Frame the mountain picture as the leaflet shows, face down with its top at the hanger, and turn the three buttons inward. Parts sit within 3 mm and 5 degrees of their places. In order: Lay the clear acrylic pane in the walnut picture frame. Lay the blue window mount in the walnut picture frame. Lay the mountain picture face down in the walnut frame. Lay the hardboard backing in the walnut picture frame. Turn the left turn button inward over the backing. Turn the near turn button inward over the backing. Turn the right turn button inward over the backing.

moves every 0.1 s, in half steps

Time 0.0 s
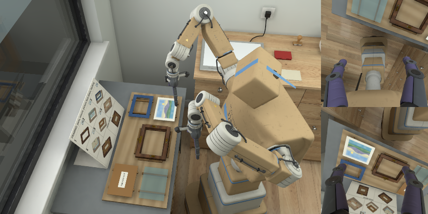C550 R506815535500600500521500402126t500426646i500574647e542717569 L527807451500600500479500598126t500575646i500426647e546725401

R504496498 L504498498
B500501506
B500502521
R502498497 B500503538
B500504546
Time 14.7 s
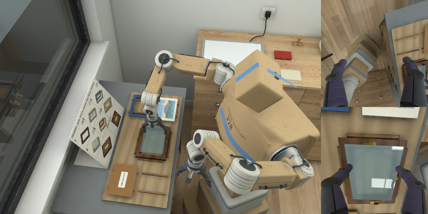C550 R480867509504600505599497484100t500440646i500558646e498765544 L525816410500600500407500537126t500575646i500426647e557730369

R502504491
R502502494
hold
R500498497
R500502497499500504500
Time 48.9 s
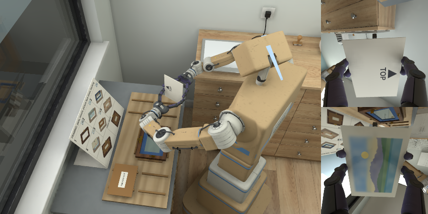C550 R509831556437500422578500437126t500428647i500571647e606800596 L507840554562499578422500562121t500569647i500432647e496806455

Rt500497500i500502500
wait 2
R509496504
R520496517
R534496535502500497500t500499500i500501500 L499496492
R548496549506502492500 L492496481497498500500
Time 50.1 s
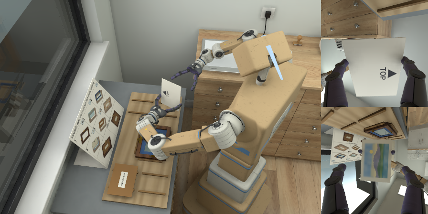C550 R523831571435526429573494432126t500425646i500573646e622785610 L502841544558516580419505558121t500569647i500432647e489800441

R533494522523508470500 L480506450469492514500
R533494522523508470500 L480506450468492513500
R532494521521508468500 L481506448468492513500
R532492521521508468500 L480504450466492515500
R532492521523508470500 L480504450466494515500
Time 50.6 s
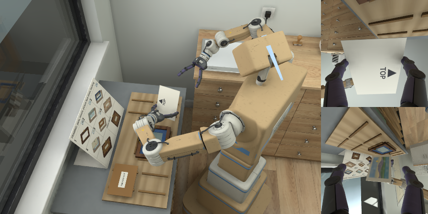C550 R531831577441556442564489424126t500426646i500574647e627769613 L496845530548546575413511548121t500569647i500432647e485790428

R532494521522508471500 L482506451466494515500
R532494521522508471500 L482506451466492515500
R530494520523508470500e477444490 L480506450466492515500
R530494520524508468500 L480506450466492515500
R532494521524508468500 L480508450466492515500
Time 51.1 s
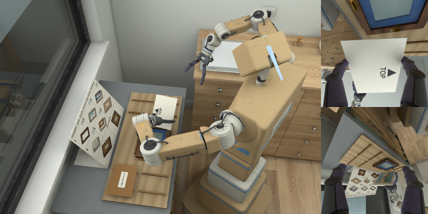C550 R538831583453578459556490418126t500426646i500574647e625755612 L491848518536570561409513539121t500569647i500432647e482781424

R532494521521508468500 L480506453466494515500
R530496520520508470500 L482508454468494513500
R530496520523508470500 L482508454468492513500
R530496520523510470500 L483508452466492515500
R530496520523510470500 L482508451465492516500
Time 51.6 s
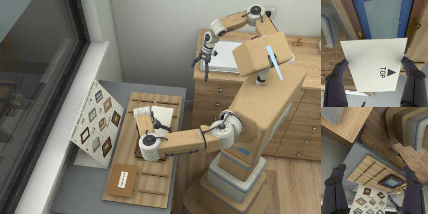C550 R547831590474594479546493412126t500426646i500574647e617745607 L485851505523589540405512529121t500569647i500432647e481774426

R528496519521508468500 L482508454466492515500
R528498519520508470500 L482508454466492515500e496476542
R522496517518506476500 L481510456466492515500e499472542
R517498510512504484500 L482514457466492515500e500472550
R512498504507504490500 L487526460472494511500e502484544
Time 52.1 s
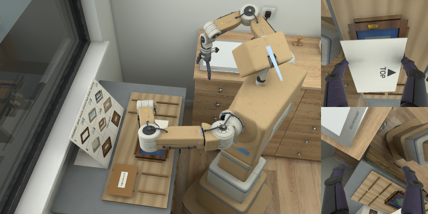C550 R554831596498600498538499408126t500426646i500574647e607740600 L478855490507599509402506517121t500569647i500432647e481768434

R506496502 L490540473480496510500e503500540
R506500499501500498500 L496548482488498506500
L499536494
L502522497499500502500
hold
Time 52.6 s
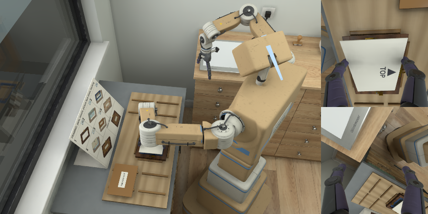C550 R555830597500600500537500407126t500426646i500574647e606739600 L476865486503600499401503515121t500569647i500432647e481770440

L503500500
L503498500
hold
hold
L503496500
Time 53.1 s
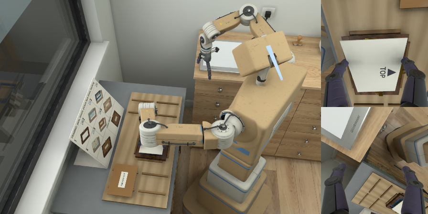C550 R555830597500600500537500407126t500426646i500574647e606739600 L476866486502600499401503515121t500569647i500432647e481771440

L502496501
hold
hold
hold
L505502506
L508508513
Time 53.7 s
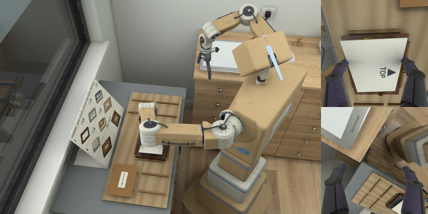C550 R555830597500600500537500407126t500426646i500574647e606739600 L476866487503600499401503515121t500569647i500432647e481771441

L506508515
L504506511500500500500
L505504506
L503502502i500539503
L500500503
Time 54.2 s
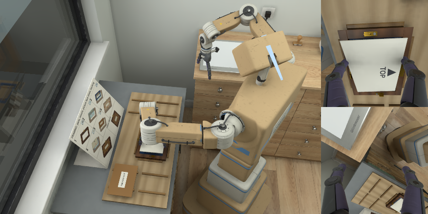C550 R555830597500600500537500407126t500426646i500574647e606739600 L477868489503600499401503515121t500569647i500432647e482772444

L499500502
L502504501502500501500
L504508498504500505500
L504506498
L503502500
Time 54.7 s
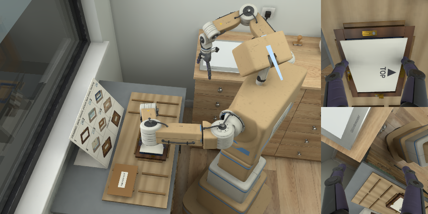C550 R555830597500600500537500407126t500426646i500574647e606739600 L477870490501600500401501515121t500569647i500432647e482774443

L503498502
L504498505
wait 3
Lt500488503i500520504
Lt500499500i500500501
Lt500502500i500498500
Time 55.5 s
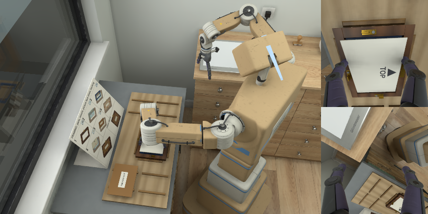C550 R555830597500600500537500407126t500426646i500574647e606739600 L477871491501600500401501515123t500570647i500431647e482774444

L503496500t500503500i500498500
hold
hold
Lt500501500i500499500
Li500498500
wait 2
L501484498t500495499i500505499
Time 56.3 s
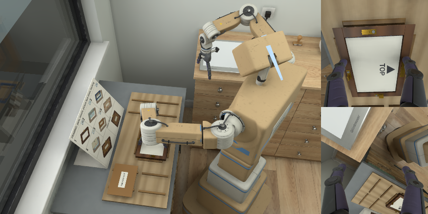C550 R555830597500600500537500407126t500426646i500574647e606739600 L477870491501600500401501515126t500574647i500427647e482774444

L501470496t500493501i500503501
L496454489t500491503i500514504
L488448479t500497499i500503499
L470460453i500500498
L456482429t500501498i500497497
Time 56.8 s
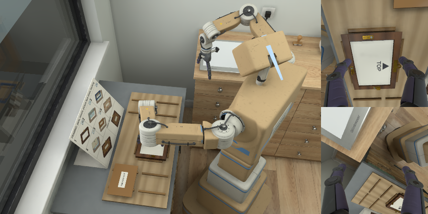C550 R555830597500600500537500407126t500426646i500574647e606739600 L475861487500600501401500515112t500565647i500437649e481768437

L447498418t500499500i500499500
L445504414t500490502i500516502
L443506412t500498500i500503500e505494446
L445506416t500493501i500511502
L445504416t500504499i500494498
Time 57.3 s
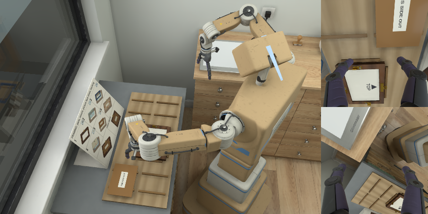C550 R555830597500600500537500407126t500426646i500574647e606739600 L459862463501600501401501515102t500561647i500442648e481767421

L447504415
L445504414
L445504416
L451504423
L454504428
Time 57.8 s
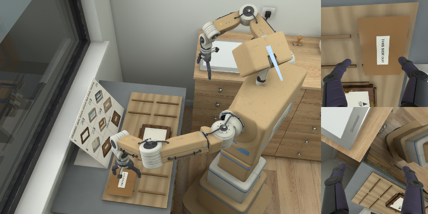C550 R555830596500600500537500407126t500426646i500574647e606739600 L444864440501600501401501515111t500564646i500437646e483768413

L466502445
L479498464
L492496484
hold
hold
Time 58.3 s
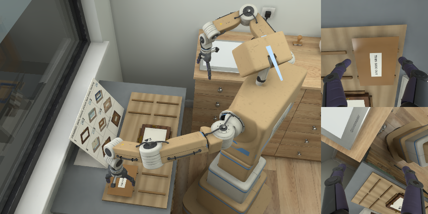C550 R555830597500600500537500407126t500426646i500574647e606739600 L438865432501600501401501515111t500564646i500437646e483769414

hold
hold
L502510501
L500524503
L502530501
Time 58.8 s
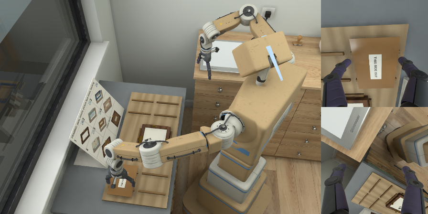C550 R555830597500600500537500407126t500426646i500574647e606739600 L437869432501600500401501515111t500564646i500437646e483771415

L503530502
L504522501
L502512501
L503504500
hold
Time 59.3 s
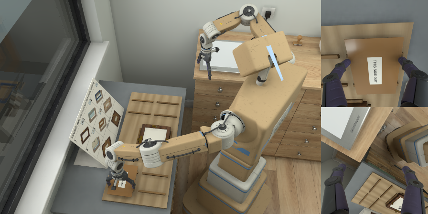C550 R555830597500600500537500407126t500426646i500574647e606739600 L437873432500600500401500515112t500564646i500436646e483775418

hold
Lt500494500i500507501
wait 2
Li500507501
hold
Li500507501
Lt500501501i500507501
Li500507501
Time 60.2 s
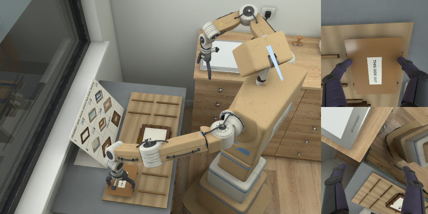C550 R555830597500600500537500407126t500426646i500574647e606739600 L437873432500600500401500515106t500562646i500439646e483775418

Li500507501
Lt500492501i500512502
Lt500479501i500530500
Lt500467499i500547495
Lt500466498i500552493
hold
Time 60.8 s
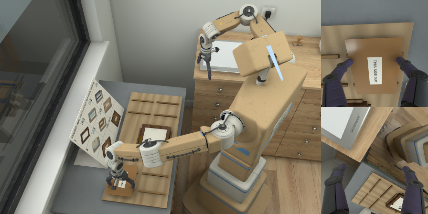C550 R555830597500600500537500407126t500426646i500574647e605739600 L437873432500600500401500515101t500559646i500441646e483775418

hold
hold
hold
L503482500
L504460501
L511434508
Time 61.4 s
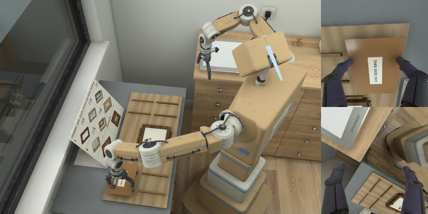C550 R554830596500600500537500407126t500426646i500574647e606739600 L437868432500600500401500515101t500559646i500442646e483773416

L522422521
L542442547497500500500e500464493
L562472571496500499500
L569490582495500496500
L569496584497500498500
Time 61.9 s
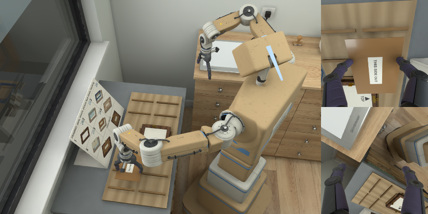C550 R555830597500600500537500407126t500426646i500574647e606739600 L450859448500600497401501515101t500559646i500442646e483765414

L571498586497500498500
L572498584497500498500
L571498586497500498500e490500567
Re496504499 L570498583e494490575
L569498584498500499500e495490579
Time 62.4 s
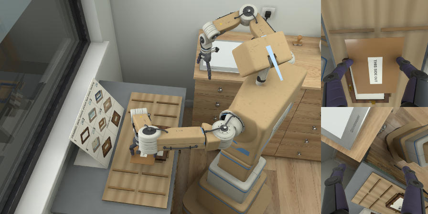C550 R555830597500600500537500407126t500426646i500574647e606739600 L468859471501600494401502515101t500559646i500442646e481765428

L564502578497500500500e500502580
R503498500 L554512568e502514577
L536522552498500499500
L521524536
L508520519
